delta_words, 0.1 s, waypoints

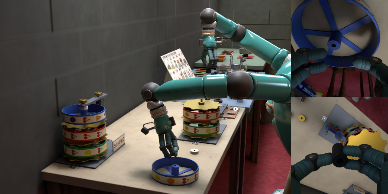R 289 308 1768, 3 100 -7, 29 -7 -95, 13, tips 0 -17 129, 12 13 131, -12 13 130. L 96 529 1263, 34 92 -22, 28 12 95, 37, tips 0 28 129, 12 -26 130, -12 -26 131. Base. Camera 597, 0 24 97, 100 1 0

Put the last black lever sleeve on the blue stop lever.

R left 4 down 6 near 9 tipaway 0 close 13t500506497i500494497m500495498 L left 5 down 4 near 15 cw 6 open 1t500500500i500500500m500500500 B500500500
